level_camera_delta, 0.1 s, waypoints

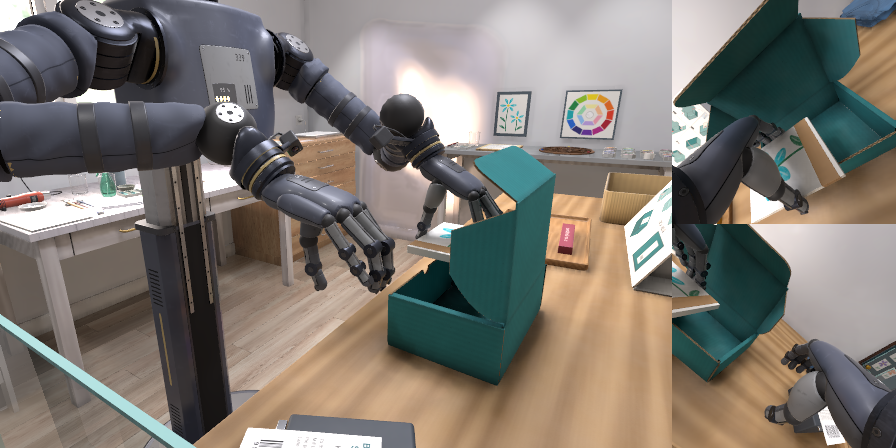R 13 201 442, 23 97 -11, 87 -26 -43, 67, tips 15 6 125, 21 88 126, 4 88 125, -12 88 122, -27 90 109. L 189 224 631, 3 100 -2, -80 4 59, 96, tips 15 13 123, 21 -100 126, 4 -98 126, -13 -99 122, -27 -97 106. Base. Camera 1195, 0 29 96, 100 2 0

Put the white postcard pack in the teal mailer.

R500500500500499500499t500500499i500498500m500499500r500500500l500501500 L510515442500500500487t499483504i500505501m500505500r500502500l500500500 B500500500
